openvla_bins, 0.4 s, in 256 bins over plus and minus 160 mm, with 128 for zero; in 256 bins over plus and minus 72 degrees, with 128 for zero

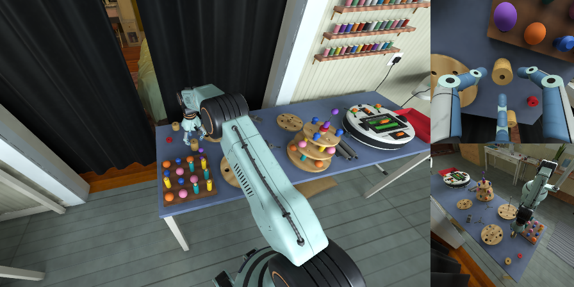R -116 -28 918, 1 67 74, -100 1 0, 59, tips 0 -38 147, 32 18 147, -32 19 146. Base. Camera 745, 0 -67 -74

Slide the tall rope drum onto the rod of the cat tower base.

128 136 137 128 127 129 108 128 128 128 128 128 128 128 128 128 128 128 128
